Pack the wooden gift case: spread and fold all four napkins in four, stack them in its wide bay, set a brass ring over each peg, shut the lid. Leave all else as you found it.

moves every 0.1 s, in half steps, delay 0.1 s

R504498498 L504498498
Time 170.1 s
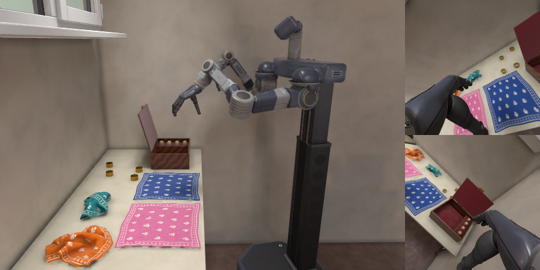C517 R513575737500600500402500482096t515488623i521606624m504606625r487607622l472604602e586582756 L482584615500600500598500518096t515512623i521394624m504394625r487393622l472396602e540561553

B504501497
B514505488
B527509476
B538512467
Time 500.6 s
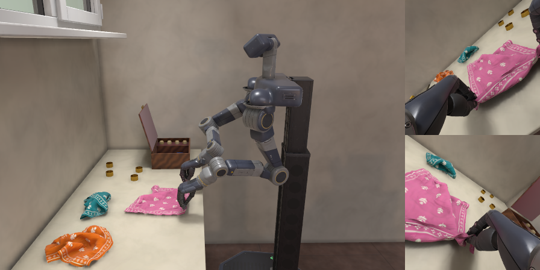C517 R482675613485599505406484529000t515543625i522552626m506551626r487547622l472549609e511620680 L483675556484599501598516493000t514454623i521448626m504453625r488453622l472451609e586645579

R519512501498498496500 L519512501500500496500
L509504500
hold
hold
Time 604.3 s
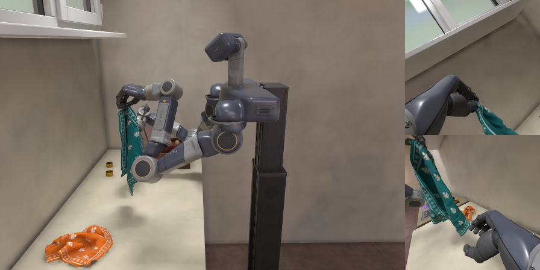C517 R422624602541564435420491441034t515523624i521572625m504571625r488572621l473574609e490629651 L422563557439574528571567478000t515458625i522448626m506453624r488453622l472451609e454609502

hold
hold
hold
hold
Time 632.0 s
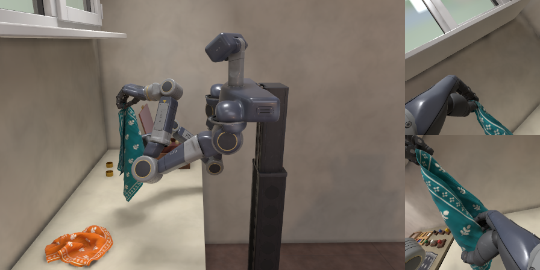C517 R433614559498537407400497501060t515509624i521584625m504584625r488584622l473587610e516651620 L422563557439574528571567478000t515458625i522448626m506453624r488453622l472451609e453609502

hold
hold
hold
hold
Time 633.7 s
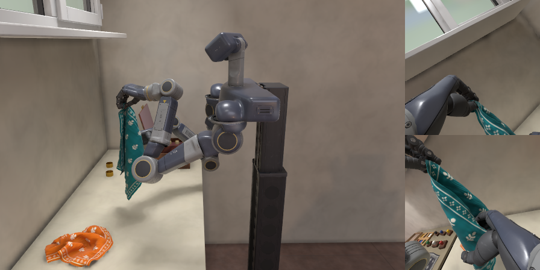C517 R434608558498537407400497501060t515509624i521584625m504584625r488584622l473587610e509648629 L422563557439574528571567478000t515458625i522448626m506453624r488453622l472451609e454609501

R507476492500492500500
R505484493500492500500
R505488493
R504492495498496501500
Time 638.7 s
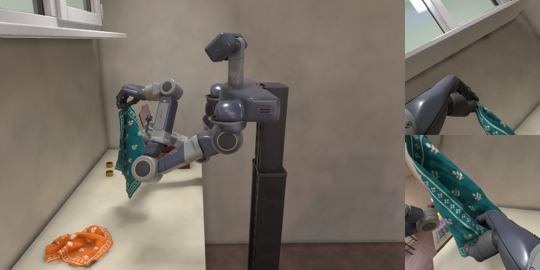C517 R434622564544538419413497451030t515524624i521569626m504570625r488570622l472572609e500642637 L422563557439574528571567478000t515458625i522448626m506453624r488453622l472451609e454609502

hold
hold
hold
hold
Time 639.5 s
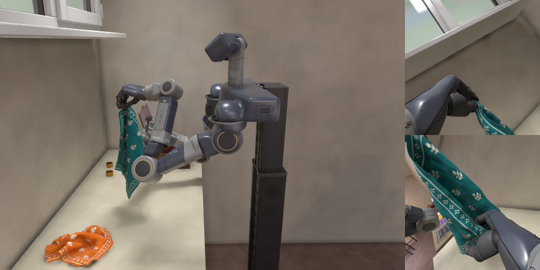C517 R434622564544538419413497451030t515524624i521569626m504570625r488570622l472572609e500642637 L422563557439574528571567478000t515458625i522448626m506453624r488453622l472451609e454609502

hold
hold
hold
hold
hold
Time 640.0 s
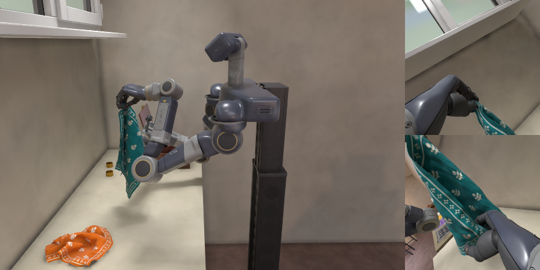C517 R434622564544538419413497451030t515524624i521569626m504570625r488570622l472572609e500642637 L422563557439574528571567478000t515458625i522448626m506453624r488453622l472451609e454609502

hold
hold
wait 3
R500498500
R497498504
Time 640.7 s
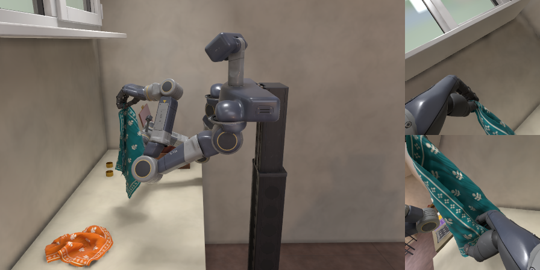C517 R434622564544538419413497451030t515524624i521569626m504570625r488570622l472572609e500642637 L422563557439574528571567478000t515458625i522448626m506453624r488453622l472451609e454609502

R495498507
R493498508
R495498507
R497498506
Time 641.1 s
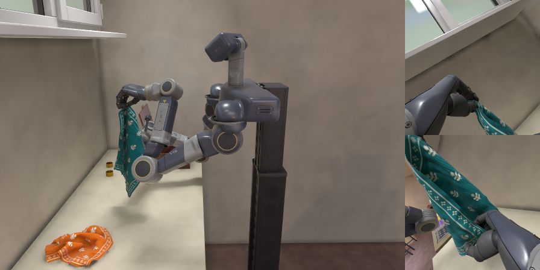C517 R432622565544538419413497451030t515524624i521569626m504570625r488570622l472572609e499641638 L422563557439574528571567478000t515458625i522448626m506453624r488453622l472451609e454609502

hold
hold
hold
hold
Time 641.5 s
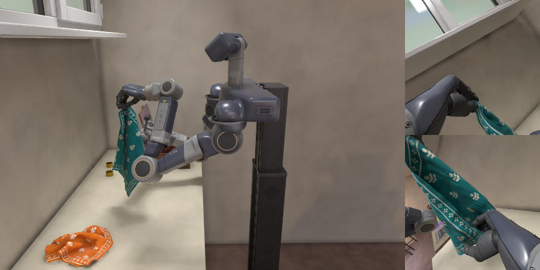C517 R432622566544538419413497451030t515524624i521569626m504570625r488570622l472572609e498641638 L422563557439574528571567478000t515458625i522448626m506453624r488453622l472451609e454609502

hold
hold
hold
hold
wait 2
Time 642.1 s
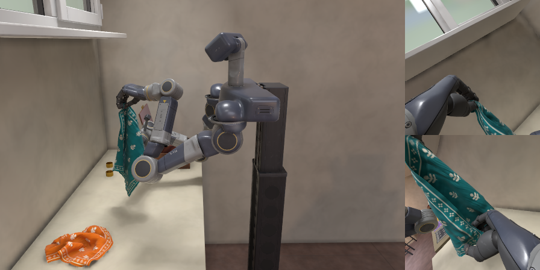C517 R432622566544538419413497451030t515524624i521569626m504570625r488570622l472572609e499641638 L422563557439574528571567478000t515458625i522448626m506453624r488453622l472451609e454609502

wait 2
R502500499t500505500i500494500m500495500r500494500l500495500
R501500502
R501500502t500505500i500494500m500495500r500494500l500495500
R499500503t500504500i500494500m500495500r500494500l500495500
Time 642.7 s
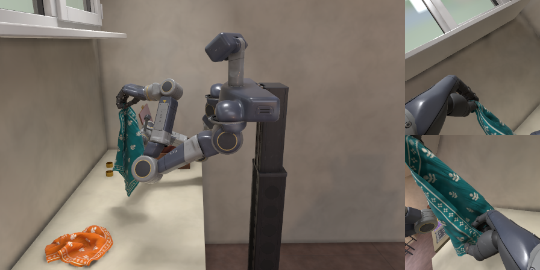C517 R432622566544538419413497451021t515528624i521564626m504566625r488565622l472568609e499641638 L422563557439574528571567478000t515458625i522448626m506453624r488453622l472451609e454609502

Rt500504500i500494500m500495500r500494500l500495500
Rt500504500i500494500m500495500r500494500l500495500
R502500499t500504500i500494500m500495500r500494500l500495500
Rt500504500i500494500m500495500r500494500l500495500
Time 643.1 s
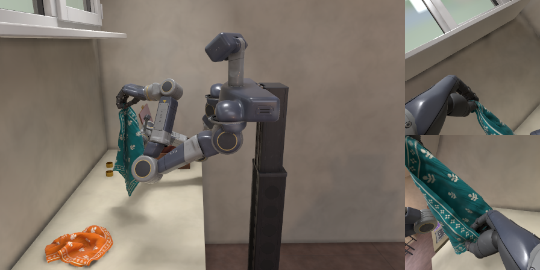C517 R431622567544538419413497451011t515533624i521557626m504560625r488558622l472562609e498641639 L422563557439574528571567478000t515458625i522448626m506453624r488453622l472451609e454609502

Rt500504500i500493500m500495500r500494500l500494500
Rt500505500i500493499m500495500r500494499l500494500
Rt500505500i500494499m500495500r500494499l500494500
Rt500505500m500495500r500495500l501494500
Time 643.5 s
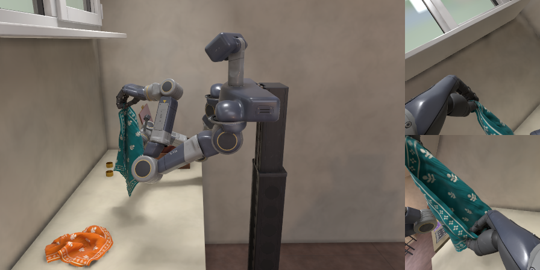C517 R431622567544538419413497451000t515537625i521551626m504554626r488551622l472555609e498641639 L422563557439574528571567478000t515458625i522448626m506453624r488453622l472451609e454609502

Rt500506500i500496499m500494500l501495500
Rt500508499m500494499
Rt501512496i499493498m500497498
Rt503528488i498485493m501492495
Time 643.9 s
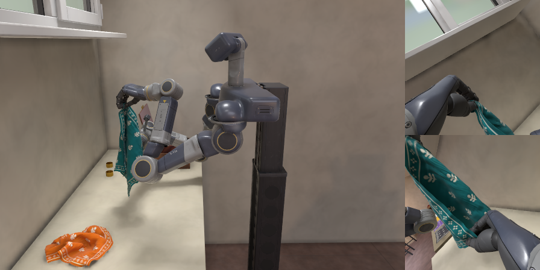C517 R431622567544538419413497451000t515538626i522550626m504550627r488547622l473549609e498641639 L422563557439574528571567478000t515458625i522448626m506453624r488453622l472451609e454609502

Rt505541478i497478489m501489493
R503498501t506542476i497475487m501488493
R503496505502502504500 L503498496500498500500
R502494512503502505500e504496512 L503498494
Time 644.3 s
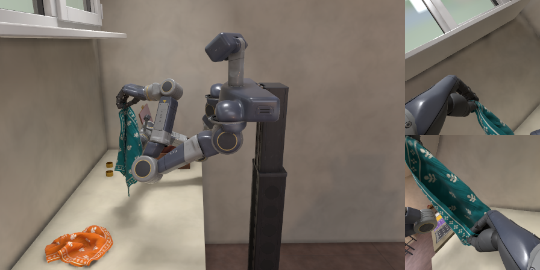C517 R431622567544538419413497451000t515545624i522552626m504550626r488547622l473549609e499641639 L422563557439574528571567478000t515458625i522448626m506453624r488453622l472451609e453609502

R503490519505504509500 L503496494501498497500
R503488526507506512500m498486492 L502496492
R501486531509506513500 L503496489501498497500
R501484536510508515500 L501498486501498497500e498494488
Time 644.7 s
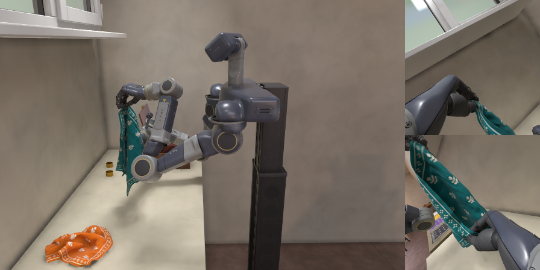C517 R431621572538544419412492454000t517546624i523553626m506551626r488547622l473549609e500640641 L422562556440575527572566480000t515458625i522448626m506453624r488453622l472451609e453608502

R499482537510508515500t504536478 L500498487501498497500e499496489
R498480535510508515500 L501500488501496497500
R498480535512508514500 L502502490501496497500
R500482534512510514500 L502504490501498497500
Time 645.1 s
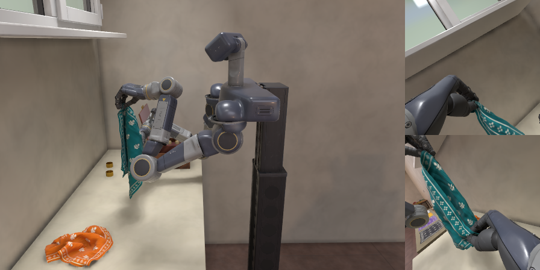C517 R430617580528554421410486459000t516546623i523553626m505550626r488547622l473549609e502639644 L422563554441576526574564482000t515458625i522447626m506453624r488453622l472451609e453607500

R498482535512510514500 L501506488501498497500
R497480533512510514500 L501508488501498497500
R496480531512510514500 L499508489501498497500
R495480530512510514500e504488520 L499510489501498497500
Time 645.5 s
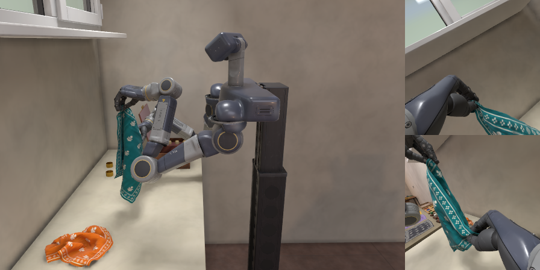C517 R429614589515564425409480464000t516546623i523553626m505550626r488547622l473549609e503637647 L421564552442577526576563483000t515458625i522447626m506453624r488453622l472451609e453609499

R494482531512510514500 L498514492503496496500
R494482531512510514500 L496516493503496496500
R493482529512510514500 L496516493501498497500
R492482527512510514500 L496518493501498497500
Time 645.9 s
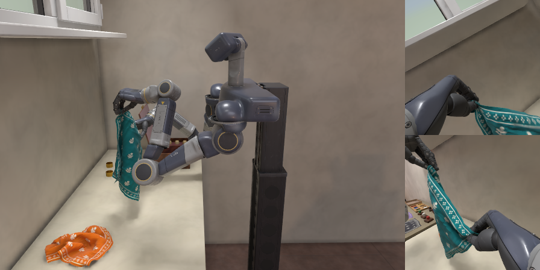C517 R426610596503571430409473469000t516546623i523553626m505550626r488547622l473549609e504635651 L420568550444579526578561485000t515458625i522447626m506453624r488453622l472451609e455612498

R491482525511512512500 L495520496501498497500
R490482524511512512500 L495522496501496497500
R490484524511512512500 L494524497501496497500
R490484524513512511500 L492526498501498497500
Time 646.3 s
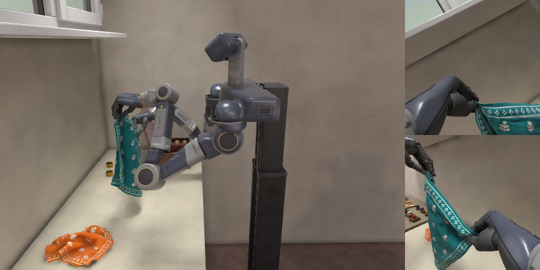C517 R423607602490577437409467474000t516546623i523553626m505550626r488547622l473549609e504633653 L419572550445580525580559487000t515458625i522447626m506453624r488453622l472451609e457616497

R487484523514512513500 L492526498503498496500
R486484521512512514500 L492528498
R485486519511512512500 L492528498501498497500
R484486517513512511500 L491530500501496497500
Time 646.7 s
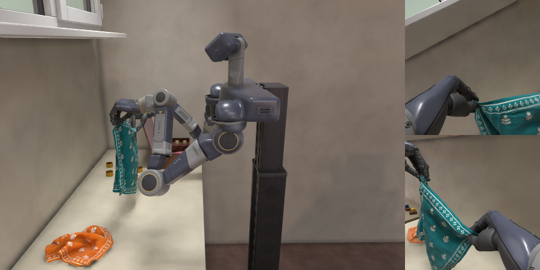C517 R419604608477580445411460479000t516546623i523553626m505550626r488547622l473549609e504632654 L416579550446581525581557489000t515458625i522447626m506453624r488453622l472451609e461621496

R486486516513512511500 L489532501
R485488515512514510500e499490512 L490534503501498497500
R483488516512514510500 L490532503503498496500
R484486513513514511500 L489534506503498496500
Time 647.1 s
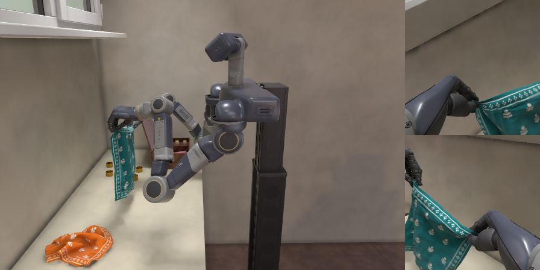C517 R415601612466583456412455484000t516546623i523553626m505550626r488547622l473549609e503629657 L413586550448582524583556491000t515458625i522447626m506453624r488453622l472451609e465627496

R483486511513514511500 L488536504501496497500e519520492
R483488511512512510500 L489534506
R485490510509512509500 L489530506502498499500
R486492508509512509500 L491528505503498496500
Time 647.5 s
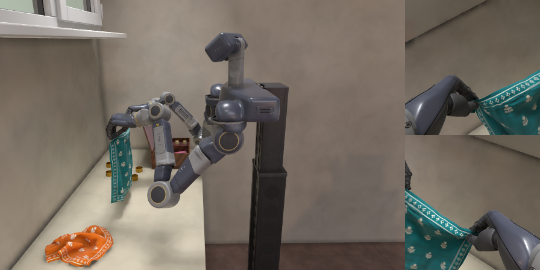C517 R410599616456583467414450488000t516546623i523553626m505550626r488547622l473549609e502628657 L411594552449582524584554493000t515458625i522447626m506453624r488453622l472451609e469631495

R491492505508508507500 L493520504
R495494503505506504500 L497514504
R497496499 L500506500500498500500
R501498497
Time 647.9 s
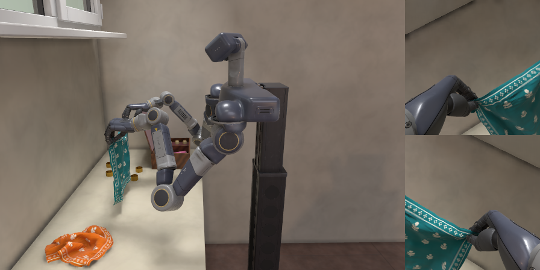C517 R408598618451583473416447491000t516546623i523553626m505549626r488547622l473549609e501628657 L409598553450583524585553494000t515458625i522447626m506453624r488453622l472451609e471633495

hold
hold
R503498496
R502498495 L502500495
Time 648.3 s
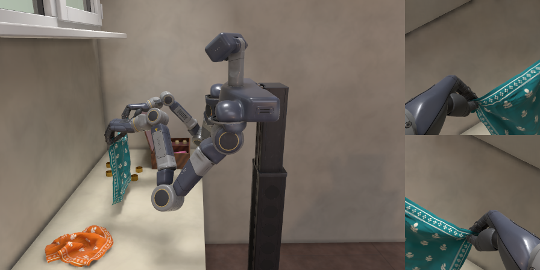C517 R408598617451583473416447491000t516546623i523553626m505549626r488547622l473549609e501628657 L409598553450583524585553495000t515458625i522447626m506453624r488453622l472451609e471633495

R501498493 L499500494 B499499500
R498498492 L498498492 B498497499
R498498492 L500498491 B498497499
R498498492 L500498491 B498496499
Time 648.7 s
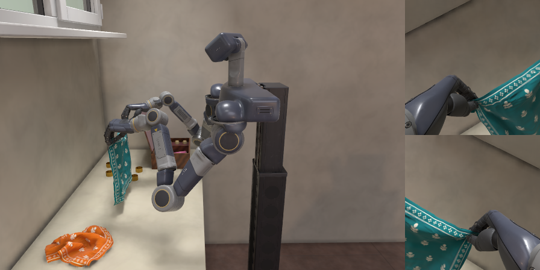C517 R407598617451583473416447491000t516546623i523553626m505549626r488547622l473549609e501628658 L409598553450583524585553494000t515458625i522447626m506453624r488453622l472451609e472633495

R495498487 L496498488 B497496499
R493500483500498500500 L494500485 B496495498
R493498483 L495498482 B496494498
R492498481 L494498480500498500500 B495493498
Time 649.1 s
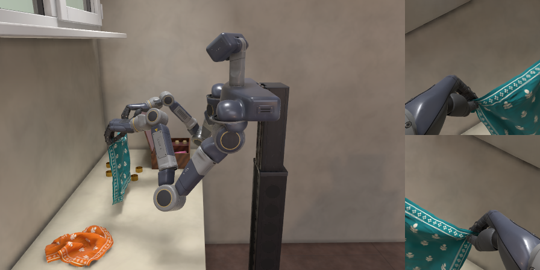C517 R407598617451583473416447491000t516546623i523553626m505549626r488547622l473549609e500627660 L409598553450583524585553494000t515458625i522447626m506453624r488453622l472451609e473633496

R490498481 L492498481 B495493498
R489498479 L493500479 B495493498
R488498477501498502500 L491500475501498502500 B494492498
R487500475 L489500474 B493491497
